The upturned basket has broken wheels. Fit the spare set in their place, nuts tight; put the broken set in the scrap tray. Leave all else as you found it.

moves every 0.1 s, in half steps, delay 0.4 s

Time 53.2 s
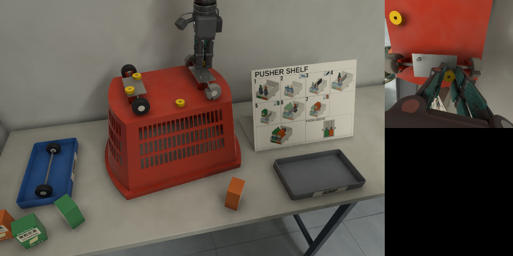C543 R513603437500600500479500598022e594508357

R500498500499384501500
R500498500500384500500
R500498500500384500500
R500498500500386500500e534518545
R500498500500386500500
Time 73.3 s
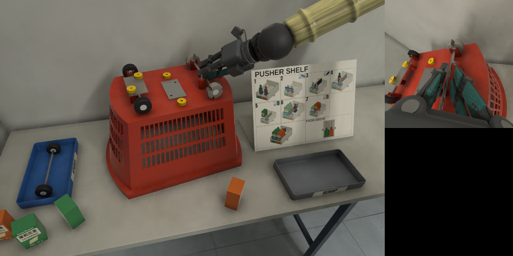C543 R516608429431560541572564527017e661516404

hold
hold
hold
hold
hold
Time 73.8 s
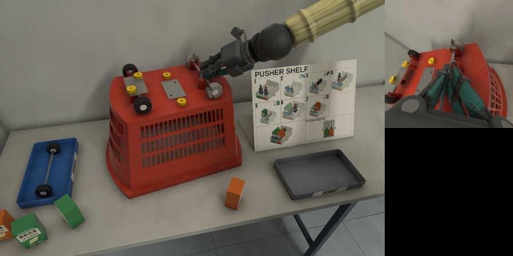C543 R516608429431560541572564527007e661516404

R500500500
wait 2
R501482499
R501462499
R501442499
R506428495501504501500e515454469
R533424483501514499500e531450466
R565430473502526496500
R591450462500544494500
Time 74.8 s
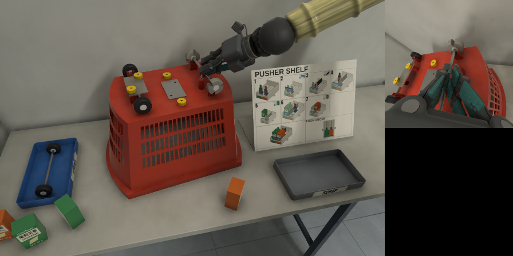C543 R516603430431560541572564527007e661513403

R601476456500556494500
R607494453500562492500e498444445
R608502455499564490500e484448444
R611506455497566491500e477452445
R612510453497566491500e474456448
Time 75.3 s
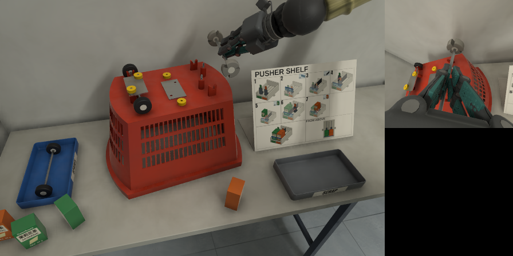C543 R532586423445561557577563508007e670499392

R611514452497564491500e472464452
R608520452496564493500e473472459
R608528455496564493500e474482469
R605536455495562494500e475490482
R601548456495558494500e476498495
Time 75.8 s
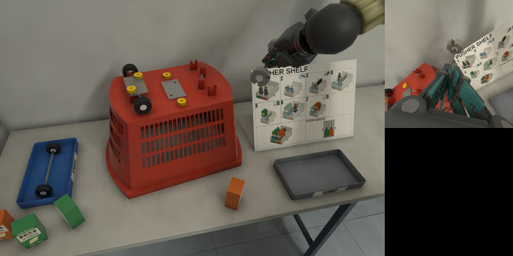C543 R562587411490564576572557461007e668485378

R596560457495556494500e473508506
R586574461493550495500e470518517
R575586466494540497500e468526527
R562596473497528497500e460534534
R549604476499518499500e453542538
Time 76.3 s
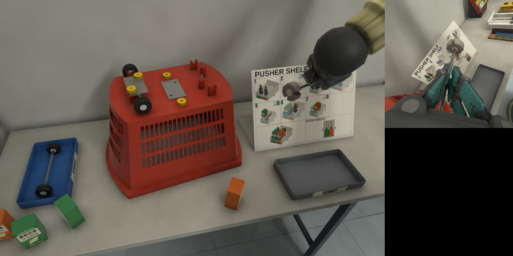C543 R591597398534567566542552426007e663481371

R536610483497510500500e445550540
R526614487e436558540
R516614491499502501500e431566540
R510612493e428572537
R504608496e429576535
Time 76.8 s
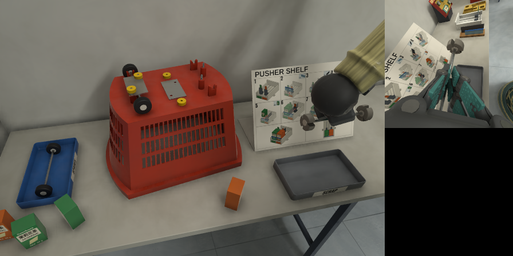C543 R609622391553567552520549415007e652489378

R503600497e437574532
R500574497e454558521
R500546497e473538512
R500520497e488518505
Re499504501
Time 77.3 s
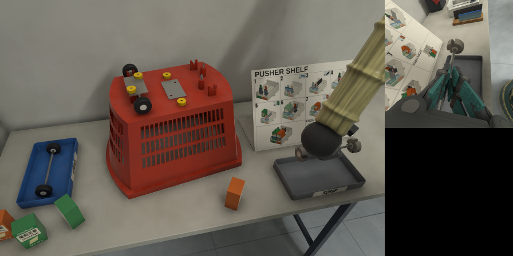C543 R612654389554568550519549415007e632508389

hold
hold
R500518497501498499500
R500538494
R499548496500498500500e471542510
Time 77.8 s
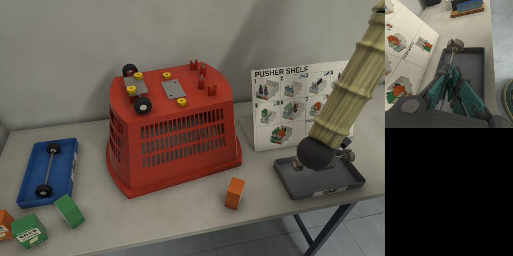C543 R612663389553568550518548415007e625517392

R500546497500498500500e478542515
R503536500
R501528499
R500520497
R499514499
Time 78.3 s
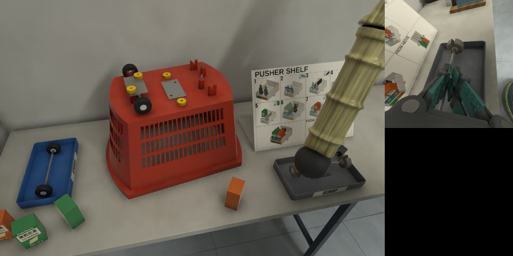C543 R612671388553568551520549415007e620523393

R500510500
hold
R500510500
hold
hold
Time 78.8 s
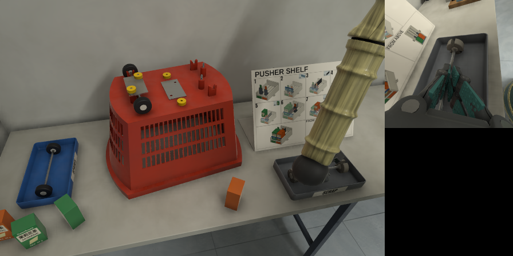C543 R613676388553567552520550416007e615529394

R500500500500500500500
hold
hold
hold
hold
hold
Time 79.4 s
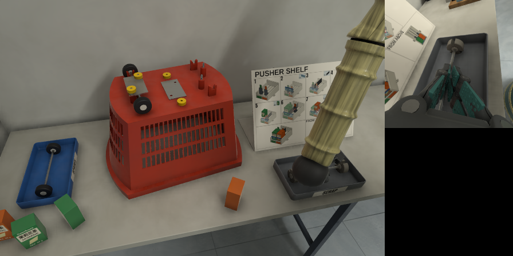C543 R613676388553567553520550416007e615529394

hold
hold
hold
R500500500500500500517
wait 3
R502488493497500500500
R503470483496500501500
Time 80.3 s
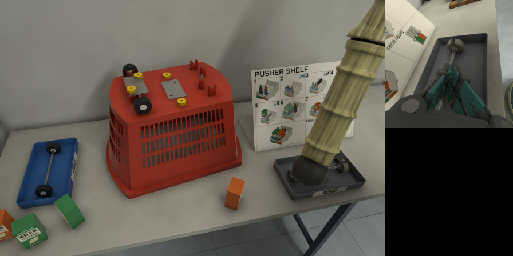C543 R613676388553567553520550416010e615529394

R505442482e533450489
R503410489e552424479
R499392496e565412473
R497386500e572412469
R496384501e576414465
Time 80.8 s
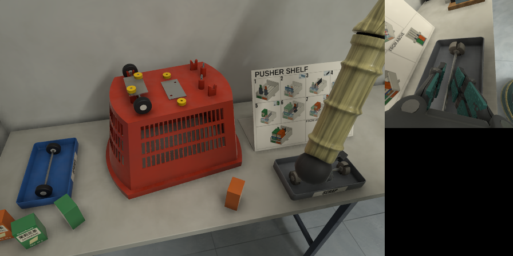C543 R613672386552568551520549415024e617525393

R494386503e576422462
R491384503501500499500e576428462
R484384504501498499500e574434459
R477388505500494497500e568442459
R467390509500488497500e564452460
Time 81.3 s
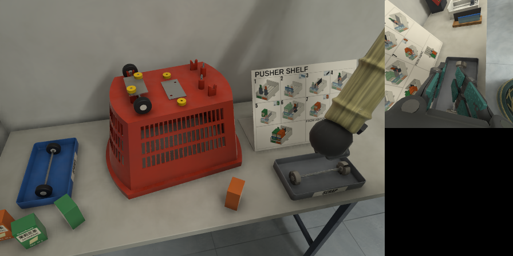C543 R613642385552568551520549415024e635502386

R457394513497476497528e561458463
R446400515496462496500e558466468
R436410519496450496500e555476479
R424422521496440496500e553488492
R420436522495434494500e548498505
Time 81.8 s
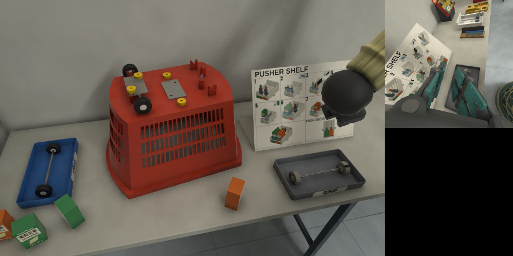C543 R607612387548568555527548416024e656485375

R420452522495432494500e545508516
R420466522496432493500e539516524
R419476521497430491500e536524533
R420484520499432493500e534530537
R426488520497438494500e530532538
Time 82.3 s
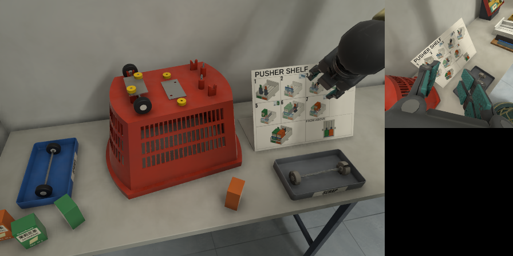C543 R587590392518571568568541439052e671480371

R439492516499448496500e524530535
R456496511500462497500
R474500505499478499500
R490500501
hold
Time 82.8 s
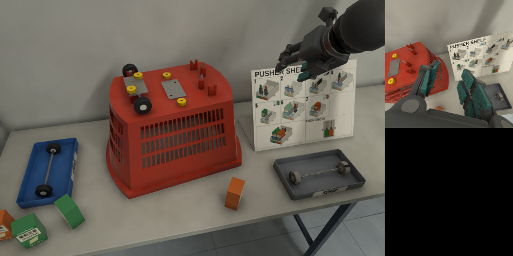C543 R567585397482573566594533489052e680486379

hold
hold
hold
R499502499
hold
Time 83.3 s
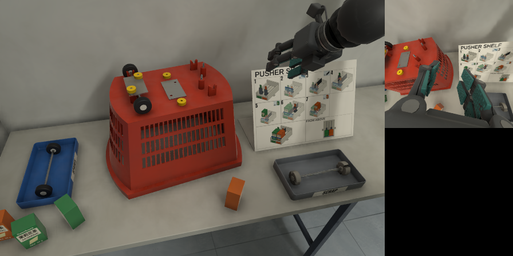C543 R562584399474574562595532502052e682489383

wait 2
B504500504
B516500516
R494502503 B532501532
R486506505 B544502544
B549502549
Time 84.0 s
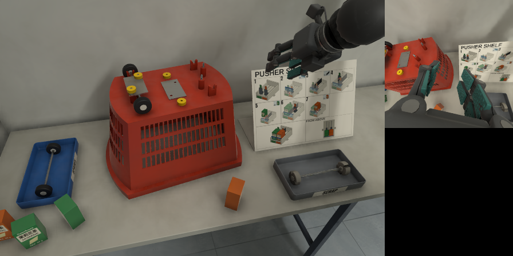C543 R562585398474574563595532501052e682489383

R499500496501498499500 B548502547
B540502539
B527501526
R504496499 B512500510
R510494499500500503500
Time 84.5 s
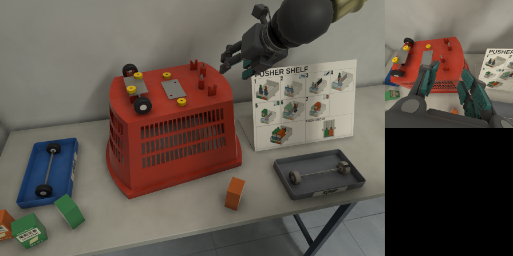C543 R527585397466574558594532514052e649489396

hold
hold
hold
hold
hold
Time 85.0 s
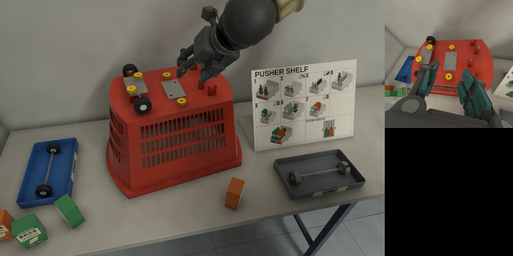C543 R506585393461573556592532522052e628489403

R469498496
R431502496
R398504493e412504481
R384500493e399510479
R380500494e396514473
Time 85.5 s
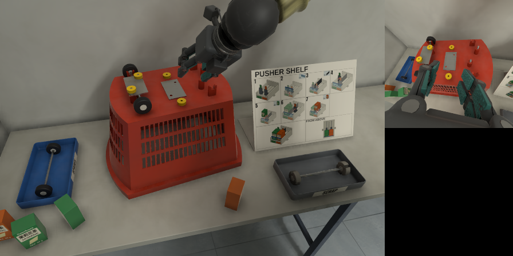C543 R507585393461573556592533522052e628489403

R379500493e396518471
R377504491e398524472
R377506491e399530471
R379512493e401536469
R379516493e402542468
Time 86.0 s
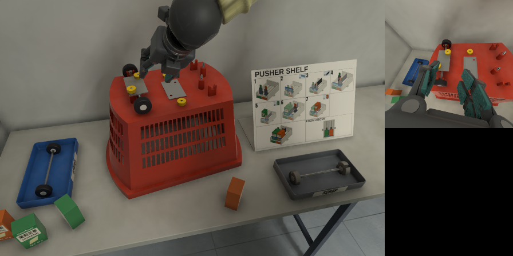C543 R480585392461573556592532522052e604491397

R380524494e404550467
R383532494e404558467
R386540494e405564465
R390550493e408570465
R398564493500500503500e412578464
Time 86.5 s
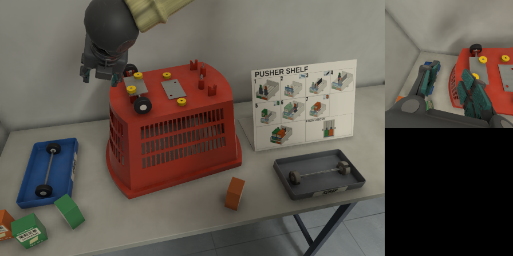C543 R446587390462574556592532522052e575500388

R405576495e418584464
R418588497e425588469
R431598499e435590473
R446608498e444588475
R458614498e453586478
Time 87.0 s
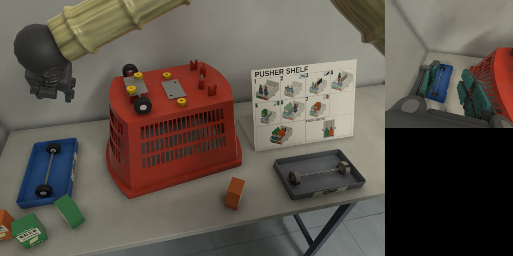C543 R416600388462574555592532521052e549519378

R470616497e461582484
R480620499e468580486
R490616501e472576490
R494608500
R499582501
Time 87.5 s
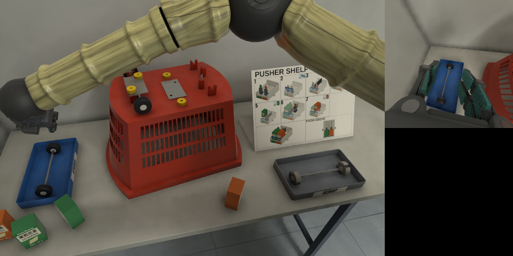C543 R397628387461574555592532521052e531544370

R500552500
R501522499
hold
hold
hold
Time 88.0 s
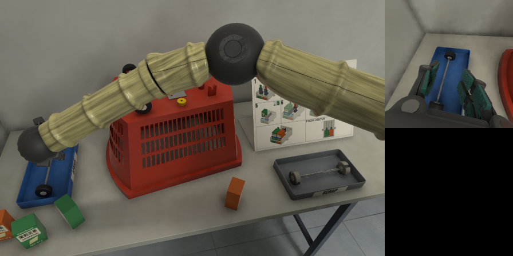C543 R394657387461573556592533521052e524563367

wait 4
R500500500
hold
hold
hold
R490516504500500500472
R478534509
R470546512500502500500
R470546512500502500500
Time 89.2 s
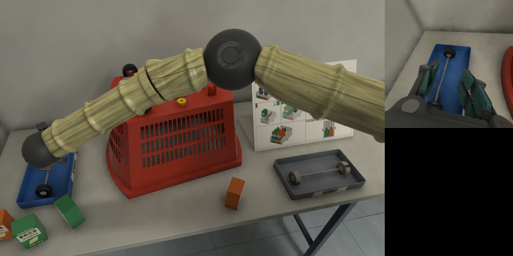C543 R394660387461573556592533522052e524565366

R477540505e489564480
R484532504e491552484
R489528502e492540486
R492524500e495534488
hold
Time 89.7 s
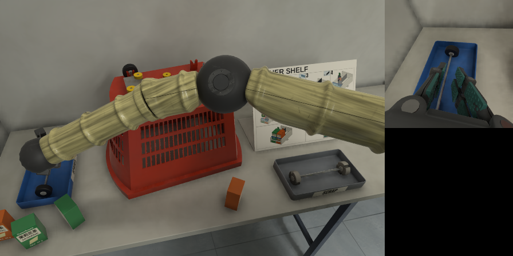C543 R388669390462574556592532521024e520578361

R500500500
hold
R500500500500500500476
R500500500
hold
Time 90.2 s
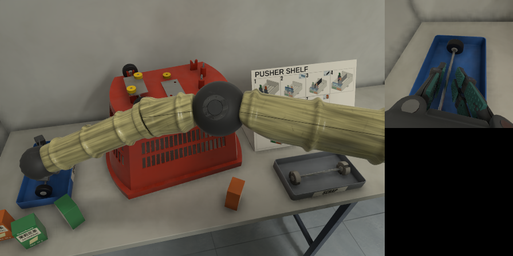C543 R385676390462573556592532521024e519589358

hold
hold
hold
R500474500
R500444500
